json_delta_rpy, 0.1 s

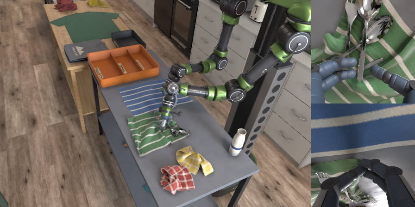R 508 -97 25, 0 34 -94, -100 8 3, 0, tips 0 -3 142, 12 3 144, -12 5 144. L 617 48 32, 0 0 -100, 69 73 0, 23, tips 0 21 129, 12 -19 130, -12 -19 131. Base. Camera 1150 924 1083, -35 -67 -65, -90 42 5

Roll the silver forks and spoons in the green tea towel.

{"left": {"position": {"x": -0.1, "y": 0.0, "z": -4.5}}}
